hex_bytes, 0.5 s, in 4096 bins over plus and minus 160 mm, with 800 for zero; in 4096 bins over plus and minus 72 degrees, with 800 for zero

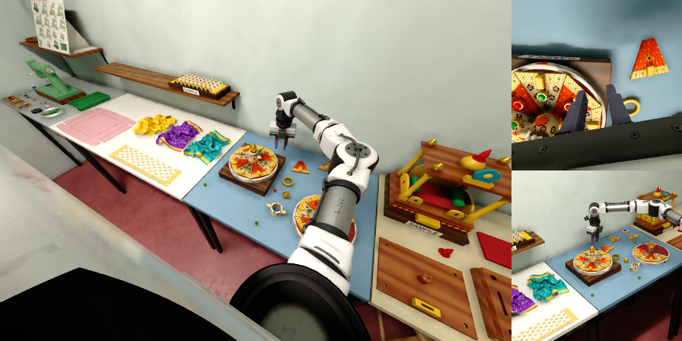R 118 530 631, 0 100 1, 98 0 -22, 29. Base. Camera 1451, 0 74 67, 100 0 0

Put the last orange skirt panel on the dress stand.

800800800800800800BCF8613E7802
